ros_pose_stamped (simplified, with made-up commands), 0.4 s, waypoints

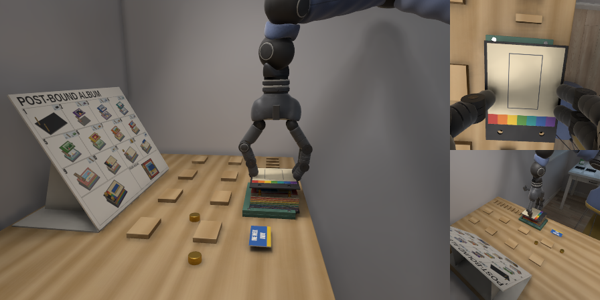R 576 -300 82, -2 0 -100, -93 -36 2, 78, tips 0 -50 177, 15 51 178, -15 51 178. Base. Camera 347 365 295, 46 -85 -23, -88 -48 -1
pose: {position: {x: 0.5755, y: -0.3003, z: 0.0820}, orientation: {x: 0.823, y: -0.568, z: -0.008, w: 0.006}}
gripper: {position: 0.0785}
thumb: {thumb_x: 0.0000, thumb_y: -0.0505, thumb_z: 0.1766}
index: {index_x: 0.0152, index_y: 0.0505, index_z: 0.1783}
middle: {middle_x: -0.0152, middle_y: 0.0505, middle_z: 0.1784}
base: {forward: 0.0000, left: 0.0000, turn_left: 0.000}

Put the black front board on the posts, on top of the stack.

pose: {position: {x: 0.5734, y: -0.2962, z: 0.0774}, orientation: {x: 0.823, y: -0.567, z: -0.009, w: 0.005}}
gripper: {position: 0.0639}
thumb: {thumb_x: 0.0000, thumb_y: -0.0420, thumb_z: 0.1756}
index: {index_x: 0.0152, index_y: 0.0444, index_z: 0.1779}
middle: {middle_x: -0.0152, middle_y: 0.0435, middle_z: 0.1778}
